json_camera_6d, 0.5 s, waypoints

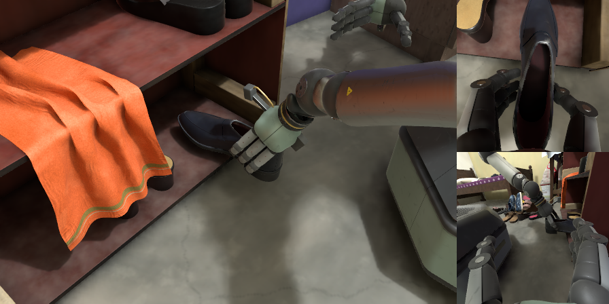R 300 -252 990, -47 67 -58, -88 -30 36, 126, tips 0 -75 145, 23 74 147, 0 74 147, -23 74 147. L 50 -5 942, -41 39 82, 62 -54 57, 46, tips 0 37 144, 23 -28 146, 0 -27 146, -23 -31 146. Camera 750, 0 -71 -70
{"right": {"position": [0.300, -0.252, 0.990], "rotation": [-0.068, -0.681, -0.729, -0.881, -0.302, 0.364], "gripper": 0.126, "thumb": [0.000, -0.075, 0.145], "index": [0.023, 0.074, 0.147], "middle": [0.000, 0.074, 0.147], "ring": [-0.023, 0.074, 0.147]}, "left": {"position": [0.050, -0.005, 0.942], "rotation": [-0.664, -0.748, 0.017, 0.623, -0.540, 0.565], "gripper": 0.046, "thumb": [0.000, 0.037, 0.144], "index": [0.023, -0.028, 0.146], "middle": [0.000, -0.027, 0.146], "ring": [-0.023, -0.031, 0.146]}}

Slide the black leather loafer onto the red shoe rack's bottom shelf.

{"right": {"position": [0.300, -0.252, 0.989], "rotation": [-0.067, -0.681, -0.730, -0.881, -0.303, 0.363], "gripper": 0.126, "thumb": [0.000, -0.075, 0.145], "index": [0.023, 0.074, 0.147], "middle": [0.000, 0.074, 0.147], "ring": [-0.023, 0.074, 0.147]}, "left": {"position": [-0.028, -0.044, 1.004], "rotation": [-0.662, -0.749, 0.015, 0.628, -0.543, 0.557], "gripper": 0.032, "thumb": [0.000, 0.009, 0.136], "index": [0.023, -0.012, 0.141], "middle": [0.000, -0.011, 0.142], "ring": [-0.023, -0.017, 0.144]}}
